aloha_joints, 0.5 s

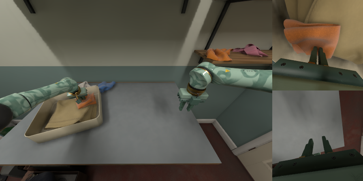R joints 111 52 -110 108 -114 95 30, 466 -261 168, 0 0 -100, -8 -100 0, 31. L joints 82 44 -91 59 88 -64 58, 659 415 52, 39 12 -91, -32 95 -1, 7. Torso joints 329. Base. Head 0 40. Camera 155 0 555, 77 0 -64, 0 -100 0
[1.425, 0.761, -1.581, 1.023, 1.532, -1.121, 1.021, 0.06, 1.931, 0.913, -1.912, 1.884, -1.981, 1.652, 0.521, 0.28, 0.329, 0.000, 0.000, 0.000, 0.001, 0.698]

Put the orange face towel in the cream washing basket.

[1.450, 0.784, -1.575, 1.069, 1.543, -1.165, 1.048, 0.36, 1.931, 0.913, -1.912, 1.886, -1.982, 1.652, 0.522, 0.28, 0.329, 0.000, 0.000, 0.000, 0.001, 0.698]
